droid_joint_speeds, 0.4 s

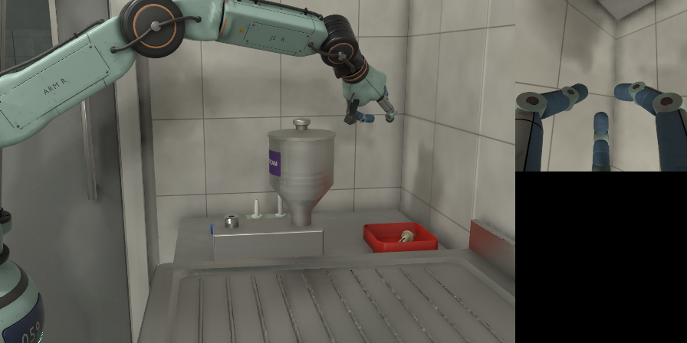R joints -20 45 48 38 39 -118, 731 368 288, 50 62 -61, -53 77 35, 34, tips 0 -25 146, 22 13 146, -21 12 147. Torso joints 278. Base. Camera 459 -824 412, 0 98 -21, 100 0 -1

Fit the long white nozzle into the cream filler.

[-0.36, -0.30, 0.35, -0.80, -0.07, 1.20, 0.76, 0.000, 0.000, 0.000, 0.000, 0.000, 0.000, 0.000, 0.000, 0.000, 0.000, 0.000, 0.000, 0.000]
